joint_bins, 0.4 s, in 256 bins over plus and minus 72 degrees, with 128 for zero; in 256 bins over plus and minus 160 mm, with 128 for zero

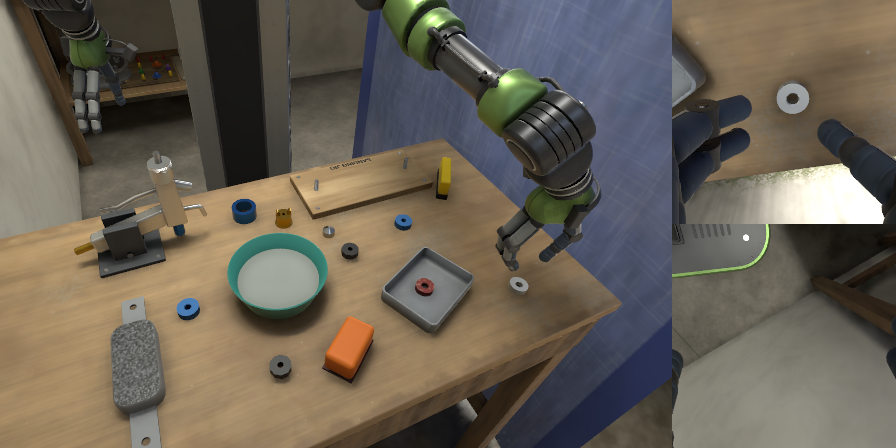R joints 0 -42 122 0 -110 0, 156 -220 106, 18 0 -98, 98 0 18, 126, tips 0 -75 146, 12 74 147, -12 74 147. L joints 29 17 64 -39 -70 -101, 490 524 80, -1 -1 -100, -13 99 -1, 42, tips 0 30 145, 12 -28 147, -12 -29 147. Torso joints 816. Camera 923 180 563, -71 6 -70, 3 100 6

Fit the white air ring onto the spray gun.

128 128 128 128 128 128 255 128 128 128 128 128 128 128 128 128 129 130 122 127 132 130 85 128 128 128 128 128 128 128 128 128 128
